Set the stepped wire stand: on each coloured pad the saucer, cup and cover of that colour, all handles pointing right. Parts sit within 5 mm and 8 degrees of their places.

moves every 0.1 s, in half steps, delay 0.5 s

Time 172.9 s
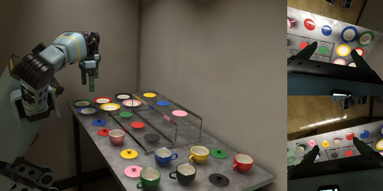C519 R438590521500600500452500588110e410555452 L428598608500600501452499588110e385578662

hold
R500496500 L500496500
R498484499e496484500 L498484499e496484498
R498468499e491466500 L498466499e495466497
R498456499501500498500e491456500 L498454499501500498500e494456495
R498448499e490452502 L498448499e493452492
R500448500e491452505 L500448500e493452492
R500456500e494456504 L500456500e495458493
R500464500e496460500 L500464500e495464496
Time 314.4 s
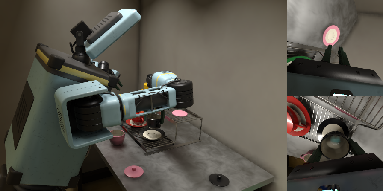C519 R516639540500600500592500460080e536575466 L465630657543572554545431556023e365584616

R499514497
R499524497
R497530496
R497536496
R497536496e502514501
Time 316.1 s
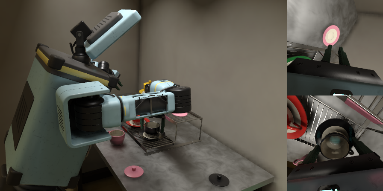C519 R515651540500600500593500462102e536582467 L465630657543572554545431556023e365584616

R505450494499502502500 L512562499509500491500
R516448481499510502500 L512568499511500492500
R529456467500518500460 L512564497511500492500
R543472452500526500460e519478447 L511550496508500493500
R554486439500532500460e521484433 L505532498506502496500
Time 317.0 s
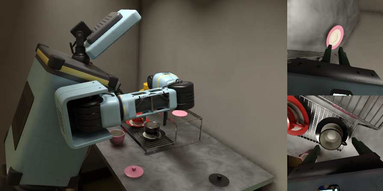C519 R520638535500600500589500454090e539574458 L469648656549563560540422549023e370584618

R566500428500538500500e505498429
R566500428500538500500
R566500428500538500500
R564500427500538500500
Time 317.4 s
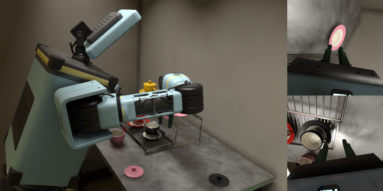C519 R534637520500600500573500432041e543573441 L469651656550561561539421547023e371584619

R564500427500538500500
R566500428498538499500e492498447
R566500428498538499500e490496451
R563500428500538500500e490502453
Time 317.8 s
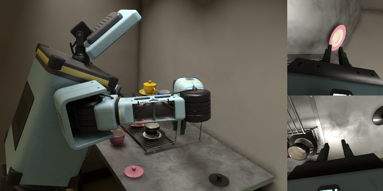C519 R548637504500600501550501413041e544574425 L469651656550561561539421547023e371584619

R563502428500538500500e490506457
R563500428500536500500e491504464
R558500435500532500500e492502471
R548500446500528500500
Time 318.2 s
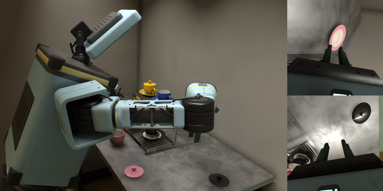C519 R563637488500600500523500403041e542574413 L469651656550561561539421547023e371584619

R533502463498520499500
R520502476498512499500
R510500489500506500500
R504500497
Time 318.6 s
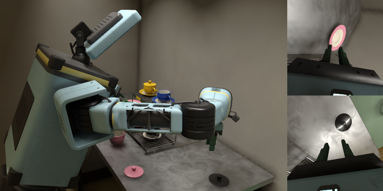C519 R577637473500600501494501400041e540575404 L469651656550561561539421547023e371584619

hold
hold
hold
hold
